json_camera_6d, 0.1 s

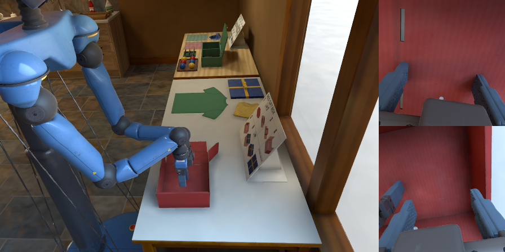R -27 225 1192, 6 82 56, -4 57 -82, 80. L -17 226 1375, 7 82 56, -5 57 -82, 94. Base. Camera 974, -6 -82 -56
{"right": {"position": [-0.027, 0.225, 1.192], "rotation": [0.997, -0.033, -0.066, -0.036, 0.566, -0.823], "gripper": 0.080}, "left": {"position": [-0.017, 0.226, 1.375], "rotation": [0.997, -0.026, -0.078, -0.049, 0.567, -0.822], "gripper": 0.094}, "base": [0.000, 0.000, 0.000]}

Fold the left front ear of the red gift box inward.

{"right": {"position": [-0.025, 0.229, 1.195], "rotation": [0.998, -0.031, -0.063, -0.035, 0.568, -0.822], "gripper": 0.080}, "left": {"position": [-0.018, 0.232, 1.379], "rotation": [0.997, -0.022, -0.076, -0.050, 0.573, -0.818], "gripper": 0.094}, "base": [0.000, 0.000, 0.000]}
